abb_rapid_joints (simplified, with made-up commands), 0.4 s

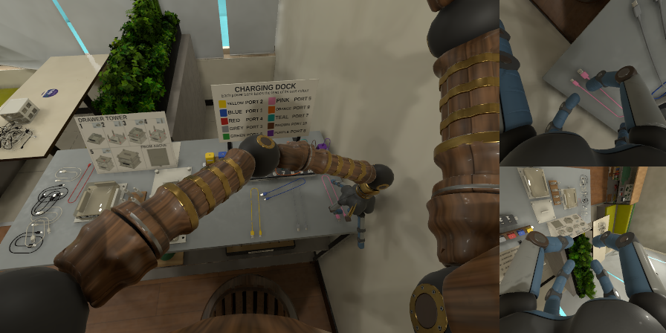R joints 22 103 -53 88 116 -83 33, 620 125 811, 0 71 -71, 71 50 50, 56, tips 0 -38 179, 38 0 179, 0 38 179, -38 0 179. L joints -32 74 -103 57 83 -71 9, 453 -414 72, 0 0 -100, -12 99 0, 23, tips 0 21 162, 146 0 157, 0 -21 162, -146 0 158. Torso joints 511. Base. Head 0 54. Camera 111 -4 886, 58 0 -81, 0 -100 0
T_ROB_R: MoveAbsJ [22.3,103.5,-52.6,87.7,115.6,-83.0,32.9], v10, fine, tool0;
T_ROB_R: g_MoveTo 56.1;
T_ROB_R: Set_thumb [0.0,-37.8,179.0];
T_ROB_R: Set_index [38.3,0.0,179.2];
T_ROB_R: Set_middle [-0.1,37.8,178.8];
T_ROB_R: Set_ring [-37.9,0.0,179.0];
T_ROB_L: MoveAbsJ [-32.4,74.0,-102.7,56.7,82.8,-70.8,9.0], v10, fine, tool0;
T_ROB_L: g_MoveTo 23.2;
T_ROB_L: Set_thumb [0.0,21.4,162.3];
T_ROB_L: Set_index [146.2,-0.2,157.4];
T_ROB_L: Set_middle [0.1,-21.4,162.4];
T_ROB_L: Set_ring [-145.7,-0.1,157.7];
Set_torso [511.3];
Set_base [0.0,0.0,0.0];
Set_head [-0.1,54.0];

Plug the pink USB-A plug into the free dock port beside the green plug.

T_ROB_R: g_MoveTo 56.0;
T_ROB_R: Set_thumb [0.0,-38.2,178.6];
T_ROB_R: Set_index [38.2,0.1,179.3];
T_ROB_R: Set_middle [-0.1,38.8,178.7];
T_ROB_R: Set_ring [-37.8,0.0,179.1];
T_ROB_L: MoveAbsJ [-33.6,72.0,-102.6,54.1,81.8,-69.5,8.1], v80, fine, tool0;
T_ROB_L: g_MoveTo 23.6;
T_ROB_L: Set_thumb [0.0,21.6,162.4];
T_ROB_L: Set_index [146.2,-0.1,157.6];
T_ROB_L: Set_middle [0.1,-21.8,162.4];
T_ROB_L: Set_ring [-146.0,-0.2,157.8];
Set_base [0.0,0.1,0.0];
